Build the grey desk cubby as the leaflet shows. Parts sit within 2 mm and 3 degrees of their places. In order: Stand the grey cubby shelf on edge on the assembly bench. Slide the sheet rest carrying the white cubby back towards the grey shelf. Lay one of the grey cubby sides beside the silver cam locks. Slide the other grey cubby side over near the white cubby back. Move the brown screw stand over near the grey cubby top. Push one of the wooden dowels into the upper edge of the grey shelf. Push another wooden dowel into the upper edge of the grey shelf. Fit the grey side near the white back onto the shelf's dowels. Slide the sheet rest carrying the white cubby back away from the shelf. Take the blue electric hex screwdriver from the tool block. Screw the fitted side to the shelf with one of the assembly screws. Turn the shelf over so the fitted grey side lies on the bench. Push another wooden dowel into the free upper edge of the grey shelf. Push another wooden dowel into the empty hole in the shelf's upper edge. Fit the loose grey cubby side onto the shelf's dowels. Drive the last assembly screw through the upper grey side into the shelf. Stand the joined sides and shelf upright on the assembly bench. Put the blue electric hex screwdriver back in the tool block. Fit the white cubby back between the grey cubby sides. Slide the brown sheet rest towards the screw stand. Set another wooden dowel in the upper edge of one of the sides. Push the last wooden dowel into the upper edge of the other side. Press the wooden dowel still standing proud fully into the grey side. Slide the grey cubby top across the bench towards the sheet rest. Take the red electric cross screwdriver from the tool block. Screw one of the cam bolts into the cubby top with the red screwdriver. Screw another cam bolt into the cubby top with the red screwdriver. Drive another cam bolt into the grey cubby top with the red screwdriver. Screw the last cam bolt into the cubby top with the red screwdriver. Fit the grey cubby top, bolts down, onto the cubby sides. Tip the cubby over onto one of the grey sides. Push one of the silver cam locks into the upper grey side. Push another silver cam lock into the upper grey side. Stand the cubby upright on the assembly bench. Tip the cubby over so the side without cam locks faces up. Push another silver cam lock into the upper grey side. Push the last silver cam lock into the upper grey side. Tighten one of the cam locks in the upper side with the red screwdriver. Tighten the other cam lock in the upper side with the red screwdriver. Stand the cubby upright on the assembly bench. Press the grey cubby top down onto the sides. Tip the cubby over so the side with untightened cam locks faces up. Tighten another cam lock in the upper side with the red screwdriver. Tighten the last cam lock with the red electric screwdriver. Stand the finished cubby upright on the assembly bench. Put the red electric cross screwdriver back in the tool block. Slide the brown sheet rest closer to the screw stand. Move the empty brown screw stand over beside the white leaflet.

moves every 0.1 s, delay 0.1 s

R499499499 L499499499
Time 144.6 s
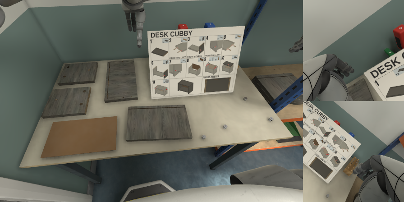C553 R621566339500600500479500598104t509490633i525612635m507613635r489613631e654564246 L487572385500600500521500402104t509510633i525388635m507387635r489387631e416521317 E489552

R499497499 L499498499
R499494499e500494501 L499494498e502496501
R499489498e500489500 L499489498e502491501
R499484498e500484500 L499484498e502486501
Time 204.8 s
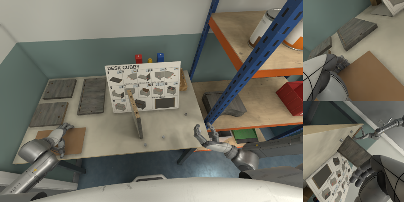C556 R566667323475495597403502475045t514520634i525582636m506581635r489582631e639590281 L384698313500600500510500401104t506536617i524371624m505368622r488371621e374616207 E495556

L539504500t499496502e516516503
L539504500t499496502i500502501
L539503500t498496502
L539503500t498497502
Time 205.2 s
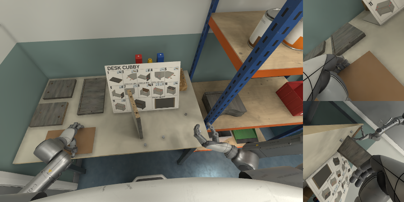C556 R566667323475495597403502475045t514520634i525582636m506581635r489582631e639590281 L399698314500600500511500401104t506536617i524371624m505368622r488372622e381622207 E495556

L539503500t498497502
L540503500t498497502
L540503500t498497502
L539503501t498497502
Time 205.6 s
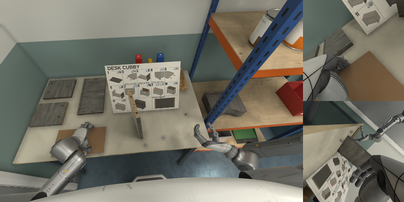C556 R566667323475495597403502475045t514520634i525582636m506581635r489582631e639590281 L415698315500600500511500401104t506536617i524371624m505368622r488372622e390629207 E495556

L538503501t498497502
L538503500t498497501i501501501m502503502e521513508
L538503500t498497501
L536503500t497497501
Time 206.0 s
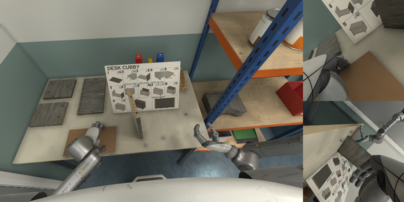C556 R566667323475495597403502475045t514520634i525582636m506581635r489582631e639590281 L430698316500600500511500401104t506536617i524371624m506368622r488372622e400635209 E495556

L534503500t497497502i500502501m502504502
L528503500t497497502
L522503499t497497502
L517503499t497497501r500503501
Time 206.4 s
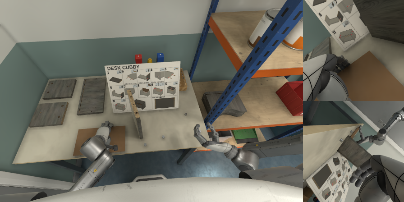C556 R566667323475495597403502475045t514520634i525582636m506581635r489582631e639590281 L442698316500600500511500401104t506536617i524371624m506368622r488372622e409639211 E495556

L514503499t497497501
L508503499t497497501
L504503498t497497502r500502501
Lt497497502i501501500
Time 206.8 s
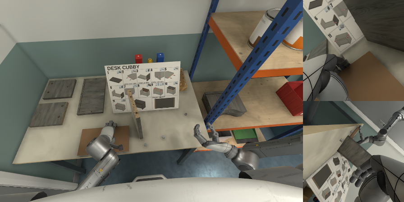C556 R566667323475495597403502475045t514520634i525582636m506581635r489582631e639590281 L447698317500600500511500401104t506536617i524371624m506368623r488372622e413641212 E495556

Lt497497502
Lt497497501
Lt498498501m501503502
L499502498t499499500i500500501m500501500r500501500
L499501498t500501500i500499500m500499500r500499500
L499499498i500499499m500499499r500499499
L499496498t500501499i500499498m500499499r500499499
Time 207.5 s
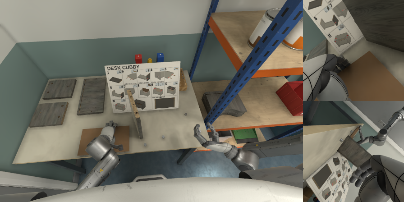C556 R566667323475495597403502475045t514520634i525582636m506581635r489582631e639590281 L447698316500600500510500401104t506537617i525370624m506368622r488372621e413641212 E495556

L499496499t500501499i500498498m500498498r500499498
Lt500501499m500498498r500498498
Li500495496m500496496r500495496
Li500494495r500492494
